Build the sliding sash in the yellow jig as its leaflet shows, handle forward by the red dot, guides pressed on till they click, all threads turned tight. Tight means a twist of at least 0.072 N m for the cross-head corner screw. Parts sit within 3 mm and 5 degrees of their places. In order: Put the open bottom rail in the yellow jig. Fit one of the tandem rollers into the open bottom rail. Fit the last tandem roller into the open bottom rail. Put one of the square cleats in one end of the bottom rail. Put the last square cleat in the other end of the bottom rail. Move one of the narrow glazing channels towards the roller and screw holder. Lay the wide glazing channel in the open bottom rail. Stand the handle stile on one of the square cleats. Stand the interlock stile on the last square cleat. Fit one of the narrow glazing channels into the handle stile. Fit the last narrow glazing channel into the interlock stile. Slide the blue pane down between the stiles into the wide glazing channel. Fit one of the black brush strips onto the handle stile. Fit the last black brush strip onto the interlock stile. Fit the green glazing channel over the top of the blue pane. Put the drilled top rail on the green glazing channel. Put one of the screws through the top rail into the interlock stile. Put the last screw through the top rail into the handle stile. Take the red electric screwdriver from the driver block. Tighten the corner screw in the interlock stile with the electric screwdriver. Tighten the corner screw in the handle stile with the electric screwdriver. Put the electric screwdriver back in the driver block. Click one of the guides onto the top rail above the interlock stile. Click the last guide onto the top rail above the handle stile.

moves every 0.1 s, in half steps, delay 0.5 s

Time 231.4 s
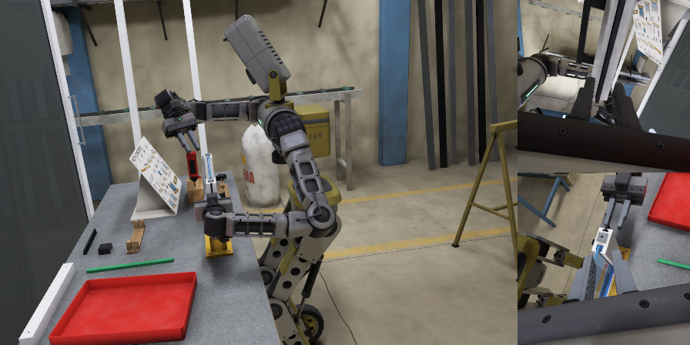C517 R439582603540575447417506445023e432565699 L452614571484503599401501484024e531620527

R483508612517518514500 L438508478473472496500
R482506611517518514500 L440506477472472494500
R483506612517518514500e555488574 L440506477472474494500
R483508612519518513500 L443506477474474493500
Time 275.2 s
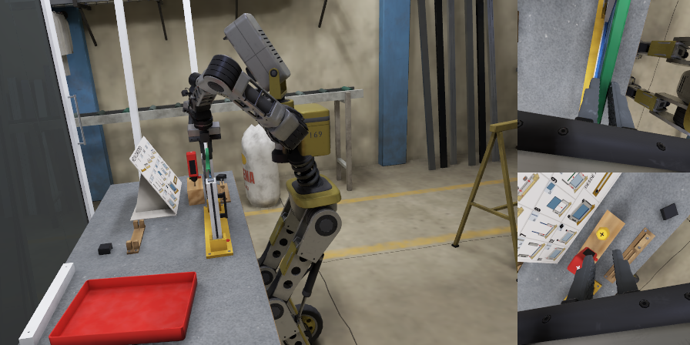C517 R421589725478597511554503584024e484565761 L446598625497597525599500513013e473517550

L503522500e492500509
L501520502e492502506
L500514500
hold
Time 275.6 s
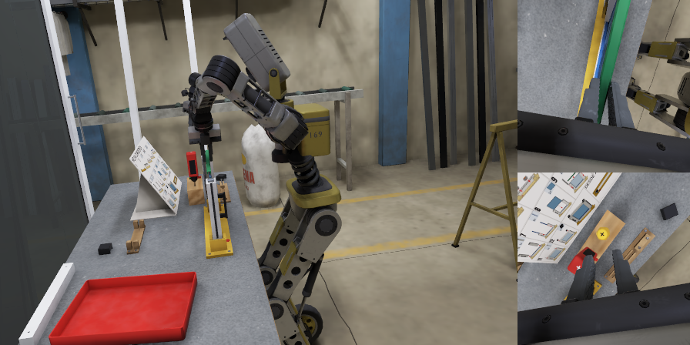C517 R421589725478597511554503584024e484565761 L446599626497597526599500513013e472518550

hold
L500502500500500500519
hold
hold
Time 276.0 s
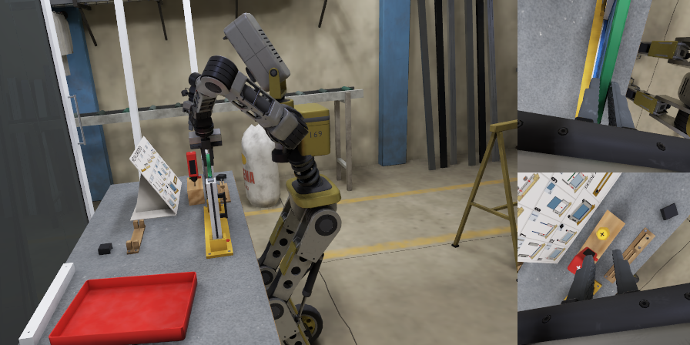C517 R421589725478597511554503584024e484565761 L447603626498597526599499513013e471518551

hold
hold
hold
L500474500
L499450493
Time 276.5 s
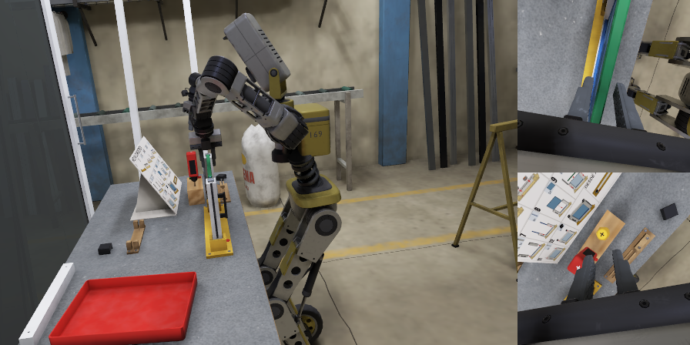C517 R421589725478597511554503584024e484565761 L447603626498597525599499513032e471518551

L499448462496498501500
L501462426490496503500
L501480401488494505500
L499492389488494505500e562508434
L500496386487494506500
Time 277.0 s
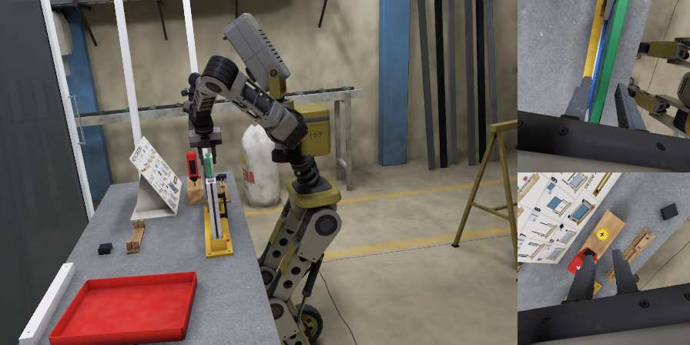C517 R421589725478597511554503584024e484565761 L447598625498597526599499513032e473517549

L500496386485494504500
L500496386485494504500e552550428
L501498385485494504500e547570425
L500498383485492504500e548578432
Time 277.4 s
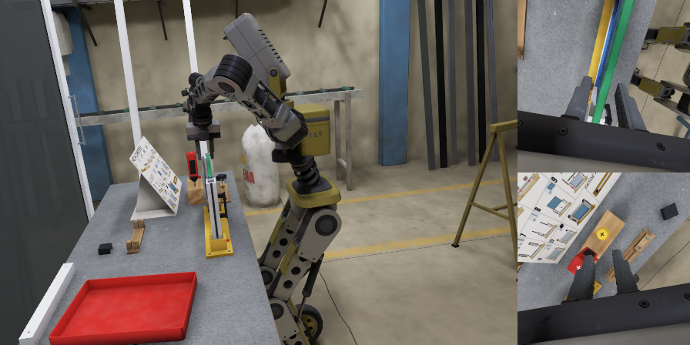C517 R421589725478597511554503584024e484565761 L447593606494598518599503517032e485518536

L498496385484492506500e548576442
L498496385484494506500e549576452
L500496383485494504500
L500496383485492504500
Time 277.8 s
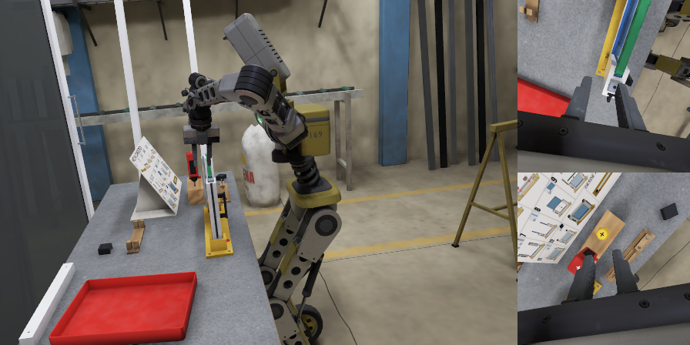C517 R421589725478597511554503584024e484565761 L447592581490599509597509521032e497528520

L498494385484492506500
L498494388485494504500
L500496393485494504500
L500496415488494505500
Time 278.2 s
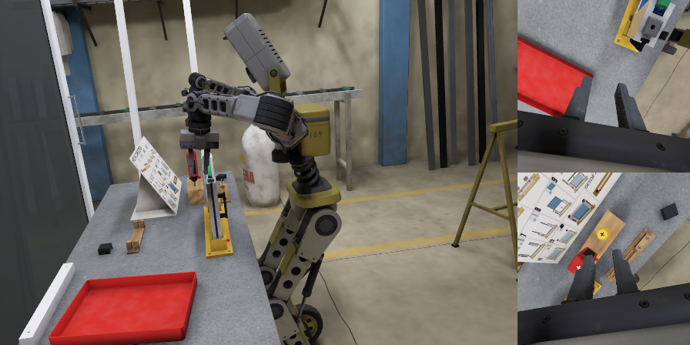C517 R421589725478597511554503584024e484565761 L447591557485599498596514524032e508544510

L500496440491496502500
L499498467
hold
L500500497498500501500
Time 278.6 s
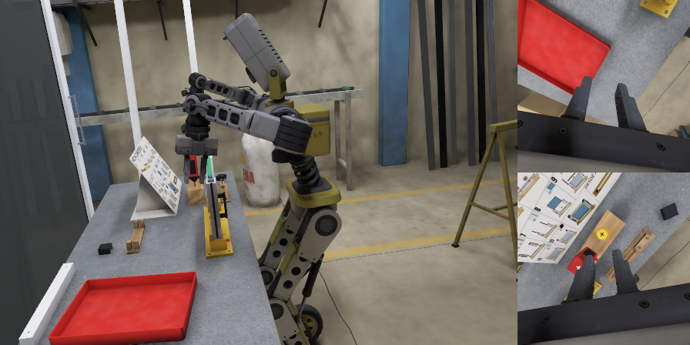C517 R421589725478597511554503584024e484565761 L447590533482598488594520527032e517556506

L500500500
hold
B500500504
B500500510
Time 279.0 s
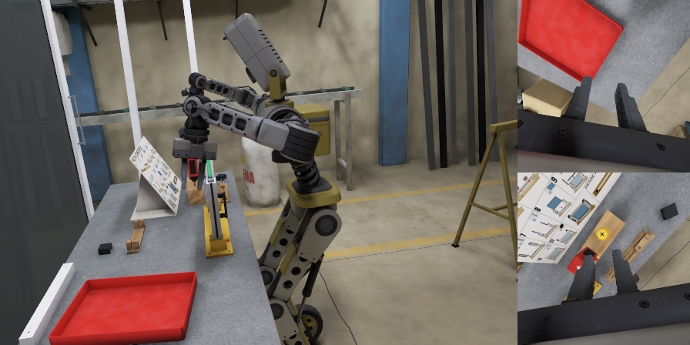C517 R421589725478597511554503584024e484565761 L447589525482597484593522528032e519559506

B500500517
B500500523
R499500498 L502500499 B500500530
B500500537
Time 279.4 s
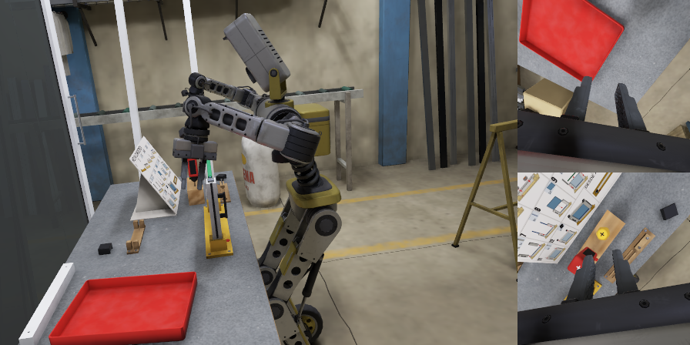C517 R420589725478597511553503585024e483565761 L447589524481597484593523528032e520559505

B500500543
B500500549
B500500555
L502500499 B500500560
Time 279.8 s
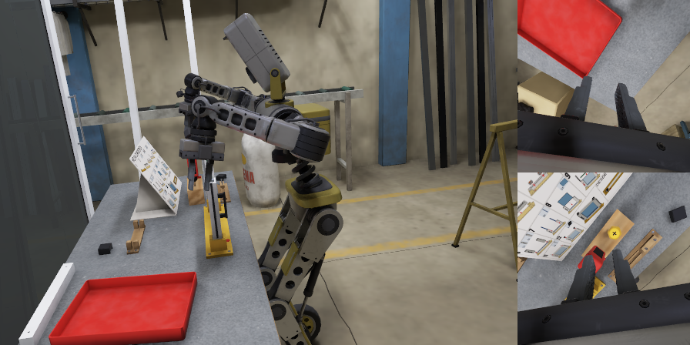C517 R415589717477597509548503588024e475565758 L455589519482597483591523534032e529559505

B500500564
R499500498 B500500568
B500500572
B500500576
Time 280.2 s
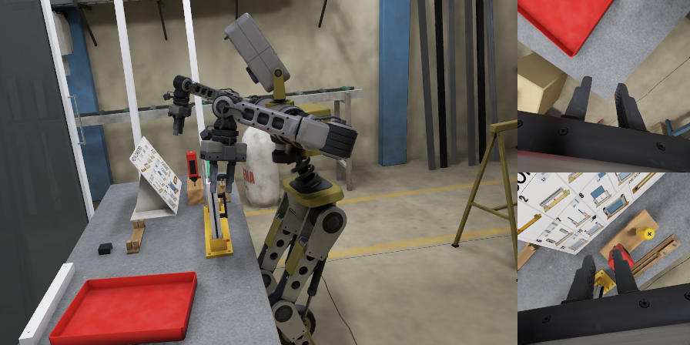C517 R404589700476597506534503594024e457565749 L473589510485597480585523547032e548559508

B500500579
B500500581
B500500583
L501500502 B500500584
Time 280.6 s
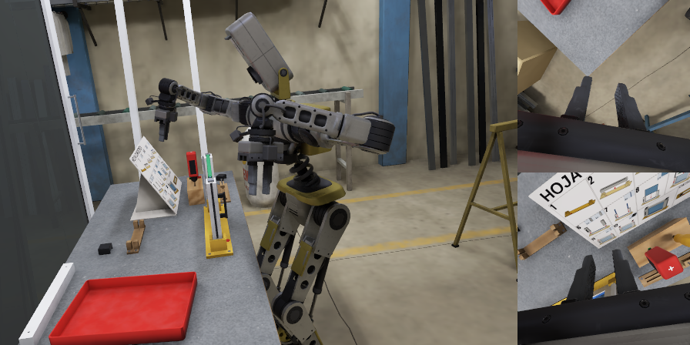C517 R393589674476597501514503599024e435565733 L500589502489597478574523564032e574559515

B500500584
B500500584
B500500583
B500500582
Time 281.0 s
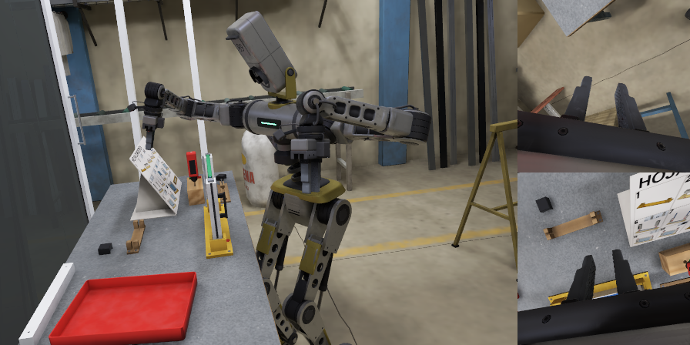C517 R388589641476597495490503599024e415565708 L533589500495597476556523580032e602559531

B500500581
B500500578
B500500575
B500500572
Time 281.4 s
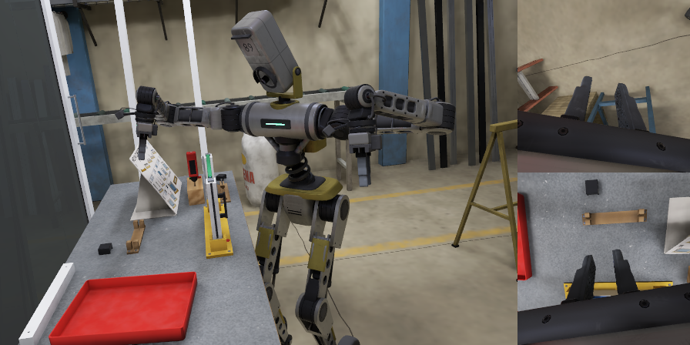C517 R391589606478597489465503594024e400565678 L568589507501597475534523591032e626559554

B500500568
B500500563
L499500498 B500500559
B500500554
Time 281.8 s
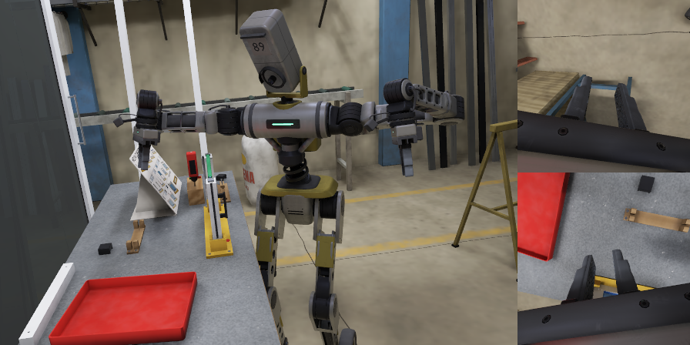C517 R402589575481597484444503583024e394565647 L597589521507597476511523597032e643559581

B500500548
R500500503 B500500541
B500500535
B500500529
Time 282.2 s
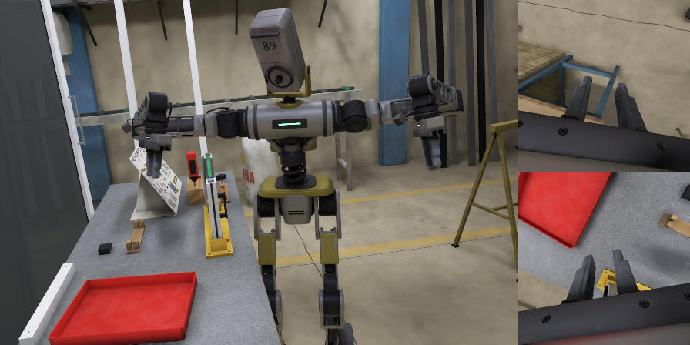C517 R417589553485597481429503570024e394565622 L618589537512597478492523597032e652559605

L499500498 B500500522
B500500515
R497500500 L499500498 B500500509
hold
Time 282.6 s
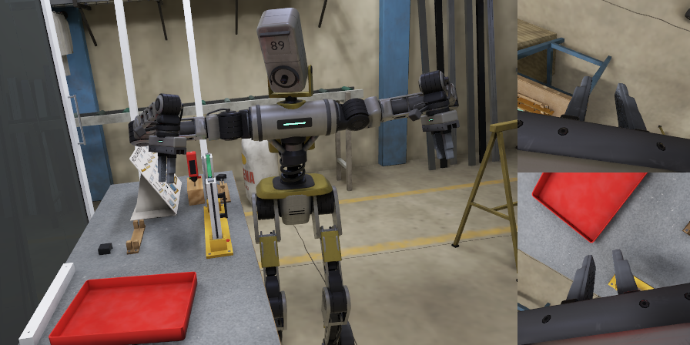C517 R428589540487597479420503560024e397565605 L630589550514597480480523595032e655559621

R498500501
hold
hold
hold
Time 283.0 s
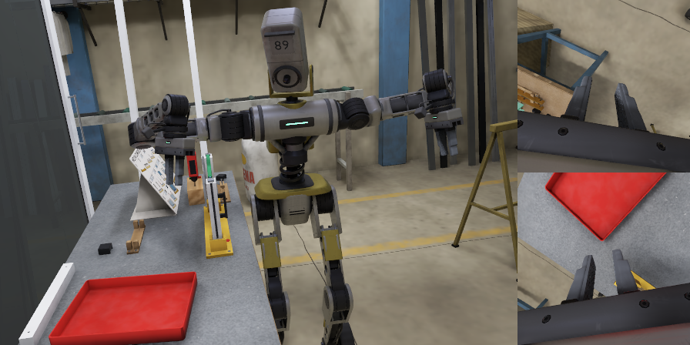C517 R433589535489597478417503556024e399565599 L634589555515597481475523594032e655559628

B502500500
B510500500
B521500499
B533500499
B543500498
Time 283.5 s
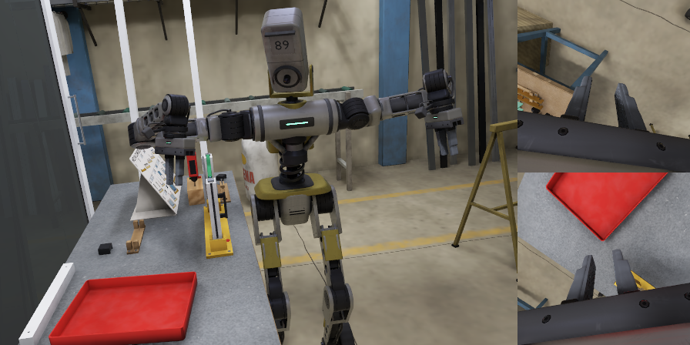C517 R433589535489597478417503556024e398565599 L634589555516597481475523594032e655559628

B552500498
B558500498
B563500498
B565500498
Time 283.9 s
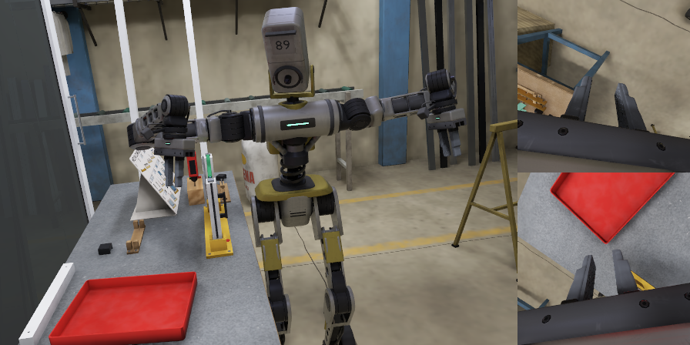C517 R434589527489597478417503556024e399565591 L635589547516597480475523594032e656559619

B565500497
B562500497
B558500498
B551500499
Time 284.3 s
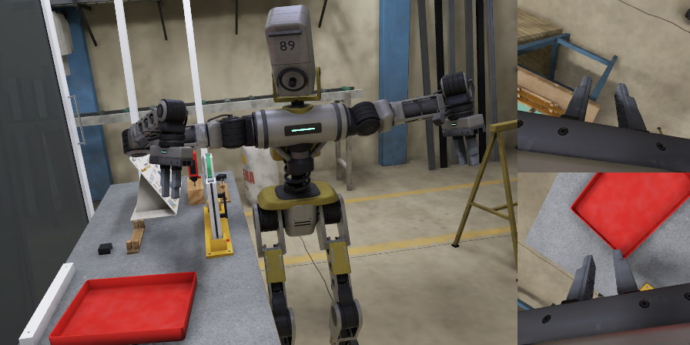C517 R435589503488597478418503557024e401565567 L637589522515597480475523594032e658559594

B543499499
B533499498
B522500499
B511501500
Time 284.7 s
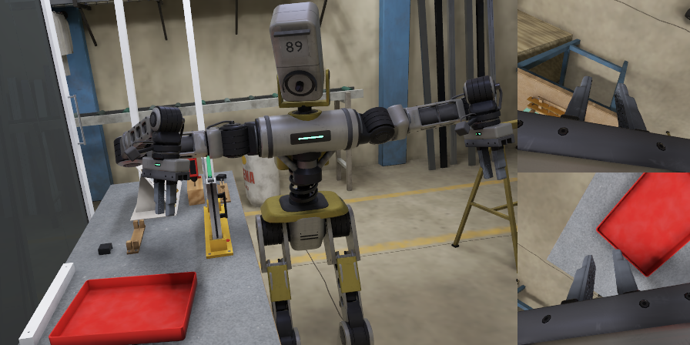C517 R437589477488597479418503557024e404565541 L639589494515597481476523594032e661559566

hold
hold
hold
hold
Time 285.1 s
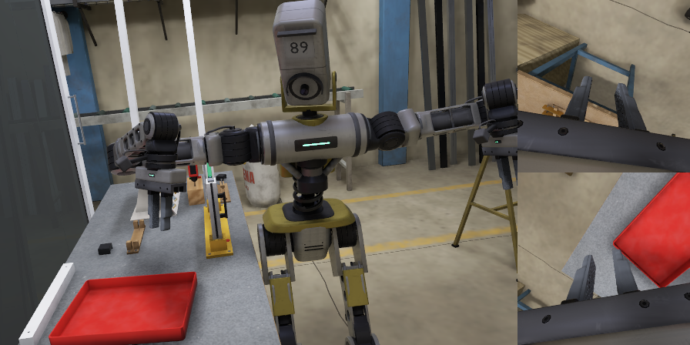C517 R438589461488597479418503558024e405565526 L639589478515597481477523595032e662559550

hold
hold
R479514512500496500530
R453528525500490503500
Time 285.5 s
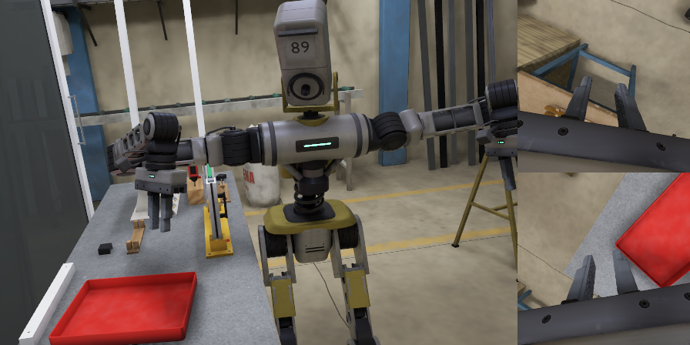C517 R438589461488597479418503558024e405565526 L640589478515597480477523594032e662559550

R432540537501486504500
R422548544501484504500
R416550549501482504500
R416550549501482504500
R414550547501482504500e512502586
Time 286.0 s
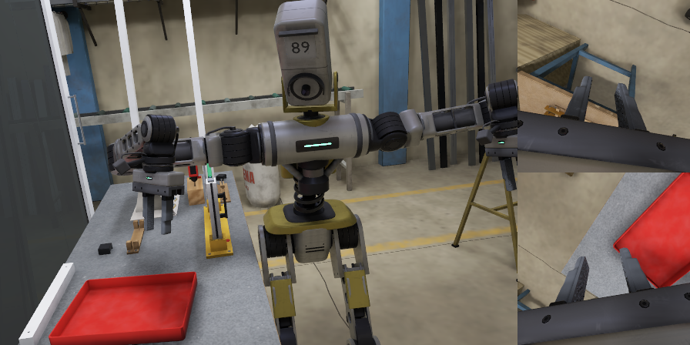C517 R433592464488597478416502555054e403565532 L640589477515597480477523594032e662559549

R414552547499482506500
R414552547499482506500
R416550549501482504500
R414550547501482504500
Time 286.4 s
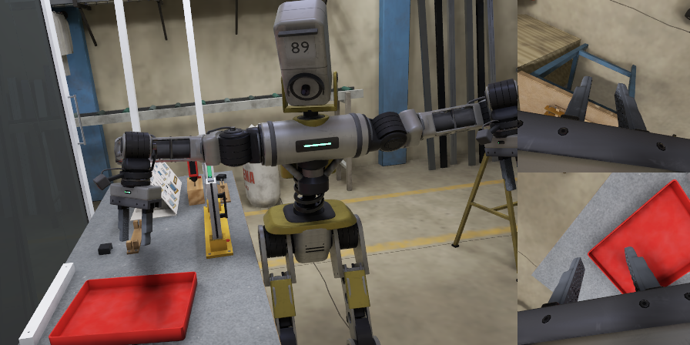C517 R416603474488597478410499543054e403565554 L640589478515597480476523594032e662559549

R414552547501482504500e514510535
R416552546501484504500
R416550546499482506500
R416550549499482506500
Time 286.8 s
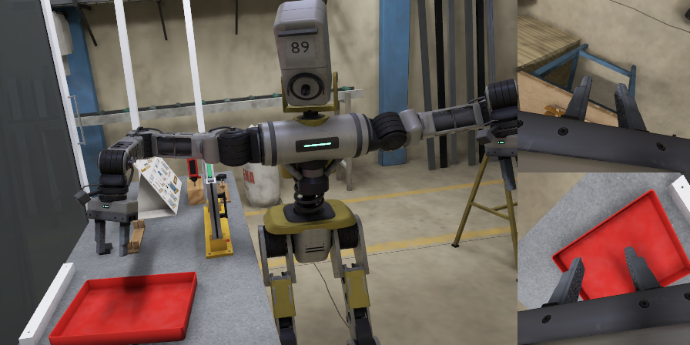C517 R397614484488596476405496531054e407565569 L640589478515597480476523594032e662559549

R416550549499482506500
R416550546502482506500e499520498 Le500500500
R414552547502482506500
R416552546499482506500
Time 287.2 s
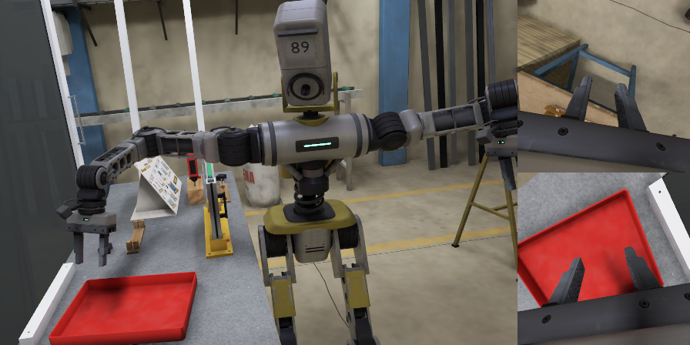C517 R379625494488596475402493518054e410566575 L640589477515597480476523594032e662559549

R416550546499482506500
R419548546501482504500
R423546542501484504500e486536455
R439538532501488504500
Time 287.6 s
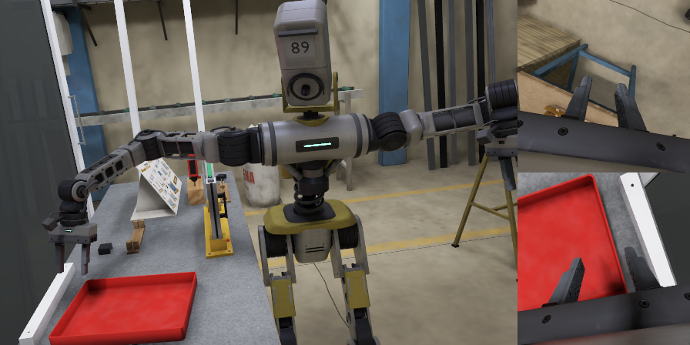C517 R360637505488596474401489505054e410570575 L640589477515597480476523594032e662559549

R457526523501490504500
R478512511
R493502504
hold
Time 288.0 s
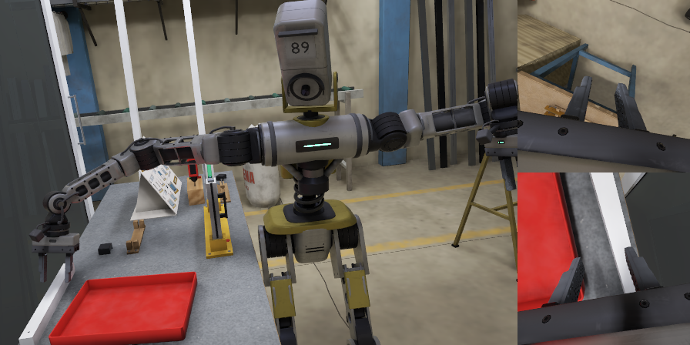C517 R342648515489596473401486492054e407576567 L640589477515597480477523594032e662559549

R500500500
R502504499
R504520499
R506536501
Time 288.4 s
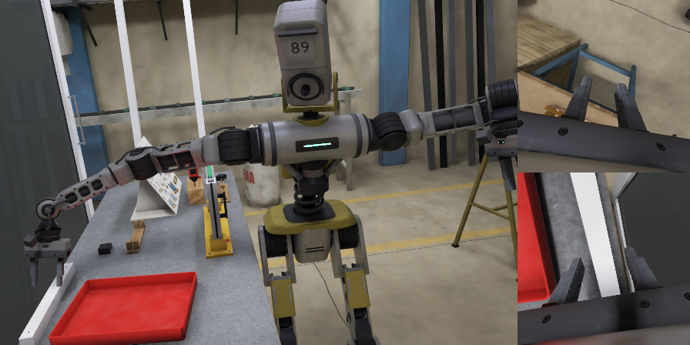C517 R336651518489595472402485487054e406579562 L640589477515597480476523594032e662559549

R503544497
R501542494
R496538493
R496534495e503528479
R497520497e504522489
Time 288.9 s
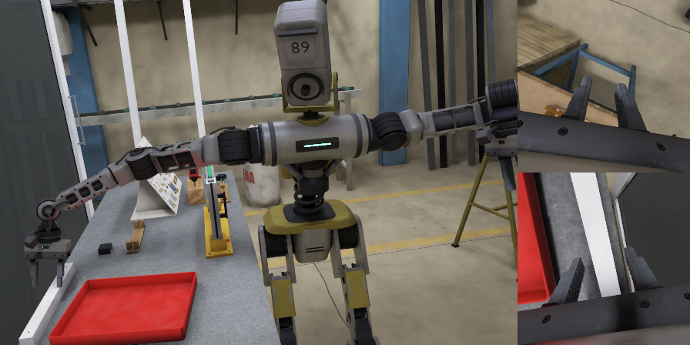C517 R337654518489595473402485488054e406581562 L640589477515597480476523594032e662559549

Re503508497
hold
R500500500501500502460
R502500499500500500460
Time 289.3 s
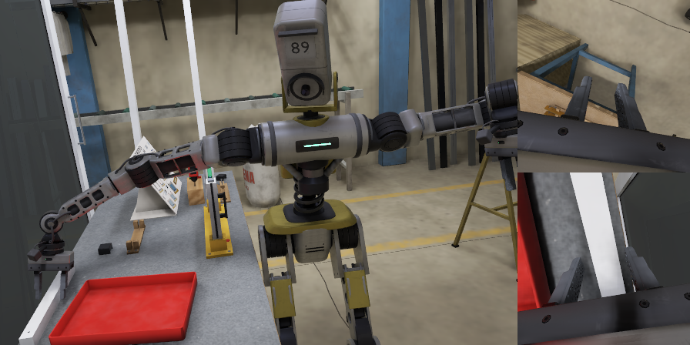C517 R337663517488595472402485488054e406586557 L640589477515597480477523594032e662559549

R500500500500500500460
R500500500498500501490
R500500500498500501490
R500500500500502500490
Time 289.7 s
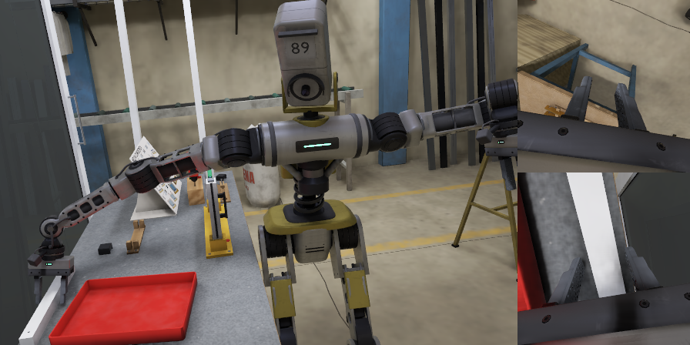C517 R337664517488595473402484488054e406587556 L640589477515597480477523594032e662559549

hold
hold
hold
hold
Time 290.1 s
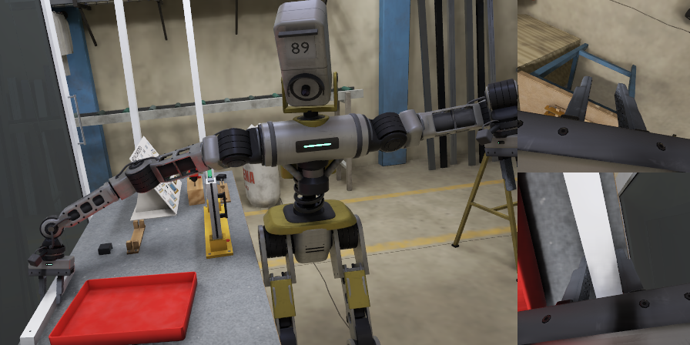C517 R337664517488595473402484487031e406587557 L640589477515597480477523594032e662559549

hold
hold
R498502501
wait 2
R501476502500498500500
R506448498500496500500
R529426481499488498500
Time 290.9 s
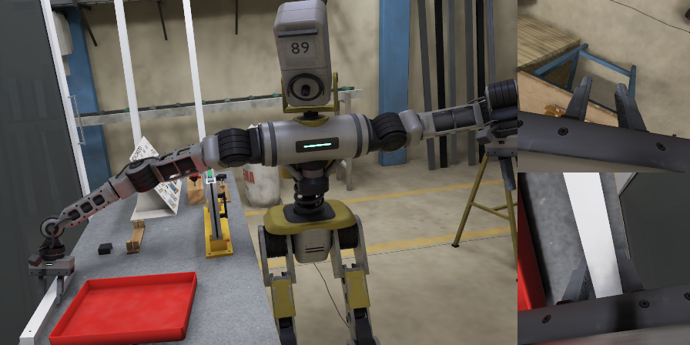C517 R337664517488595473402484488032e406587557 L640589477515597480476523594032e662559549

R550418469499480498500e508460553
R562414465500474500500e512466552
R566414461500472500500
R568416460499470498500
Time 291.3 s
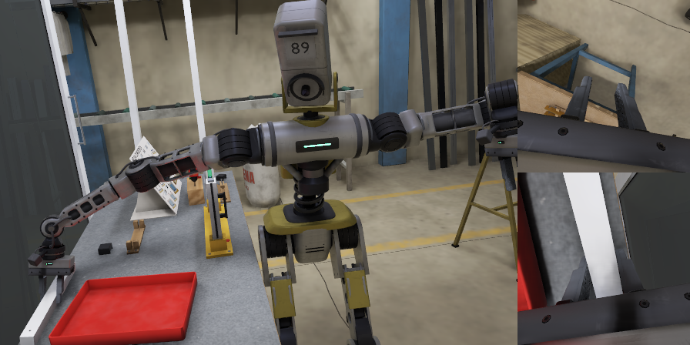C517 R337661517488595473402484487032e406583560 L639589477515597480477523594032e662559549

R568418460499470498500
R568416460499470498500
R568416460499470498500e502490506
R568416460499470498500e499496498
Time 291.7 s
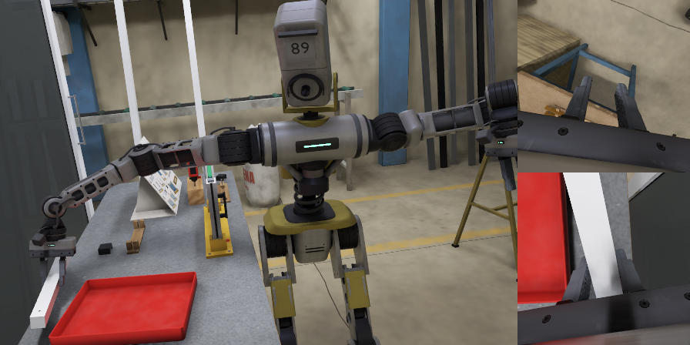C517 R348643511492596471405484472032e408575570 L640589477515597480477523594032e662559549

R566418461500472500500
R568418460500472500500
R568416460499470498500
R572420462500470497500
